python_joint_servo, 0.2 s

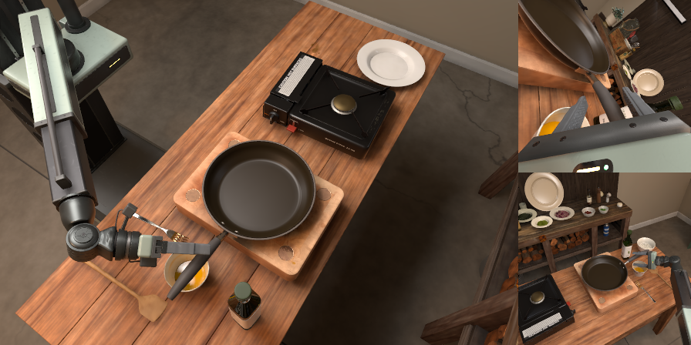R joints 34 200 70 -71 26, 845 -255 150, 76 56 -32, 44 -9 89, 72. Torso joints 578. Camera 1120 -429 1005, -28 43 -86, 84 55 0
arm.servo_j([0.586, 0.200, 1.224, -1.242, 0.461])
arm.gripper.move(0.072)
torso.move(0.578)

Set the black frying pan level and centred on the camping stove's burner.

arm.servo_j([0.536, 0.215, 1.158, -1.203, 0.501])
arm.gripper.move(0.069)
